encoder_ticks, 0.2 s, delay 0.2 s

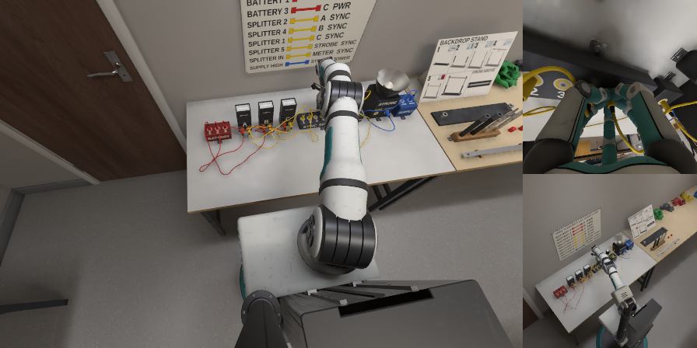R joints 18 80 41 -20 66 111, 702 -290 816, -18 -28 -94, -47 -82 33, 6, tips 0 -10 142, 9 -2 142, 7 9 142, -8 9 142, -10 -3 142. Torso joints 734. Base. Camera 1 177 1659, 44 -7 -89, -17 -99 0
2252,2955,2514,1818,2797,3315,6,0,-10,142,9,-2,142,7,9,142,-8,9,142,-10,-3,142,734,0,0,2048

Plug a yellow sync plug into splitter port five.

2253,2943,2531,1817,2793,3315,18,0,11,126,-20,7,115,-13,-17,114,12,-16,115,21,7,114,733,0,0,2048
